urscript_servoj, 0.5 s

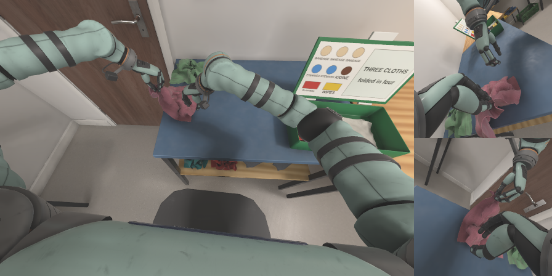R joints 71 20 -53 91 80 -82 36, 482 103 929, 0 0 -100, 45 89 0, 26, tips 13 20 104, 17 58 105, 4 59 105. L joints 81 77 -77 95 135 -58 -27, 527 244 961, -1 0 -100, -38 92 1, 0, tips 12 -31 105, 18 -41 105, 4 -42 106. Torso joints 235. Base. Head 6 54. Camera 134 9 1340, 46 6 -89, 10 -99 -1
servoj([1.2402, 0.3479, -0.9210, 1.5945, 1.4035, -1.4389, 0.6217]) # right
rq_move(173) # right
set_thumb([0.013, 0.020, 0.104]) # right
set_index([0.017, 0.058, 0.105]) # right
set_middle([0.004, 0.059, 0.105]) # right
servoj([1.4084, 1.3371, -1.3367, 1.6561, 2.3648, -1.0202, -0.4753]) # left
rq_move(255) # left
set_thumb([0.012, -0.031, 0.105]) # left
set_index([0.018, -0.041, 0.105]) # left
set_middle([0.004, -0.042, 0.106]) # left
set_torso([0.235])
set_base([0.000, 0.000, 0.0000])
set_head([0.1010, 0.9494])

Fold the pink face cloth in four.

servoj([1.2457, 0.2494, -0.9171, 1.4001, 1.5337, -1.3679, 0.2198]) # right
rq_move(172) # right
set_middle([0.004, 0.058, 0.105]) # right
set_thumb([0.017, -0.063, 0.089]) # left
set_index([0.015, -0.022, 0.094]) # left
set_middle([0.004, -0.030, 0.099]) # left
set_base([0.000, 0.000, 0.0001])
